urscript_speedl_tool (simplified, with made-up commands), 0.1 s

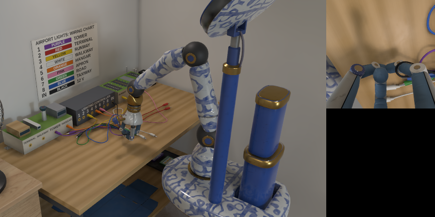R -110 930 1459, -8 99 -7, -11 6 99, 14, tips 0 7 134, 7 15 135, 18 -10 95. Base. Camera 960, 2 46 89, 100 -4 0

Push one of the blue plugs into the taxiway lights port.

speedl(in_tool([0.000, 0.000, 0.000, 0.00, 0.00, 0.00]), a=5)
rq_move(234)
set_thumb([0.000, 0.000, 0.000])
set_index([0.000, 0.000, 0.000])
set_middle([0.000, 0.000, 0.000])
set_base([0.000, 0.000, 0.00])
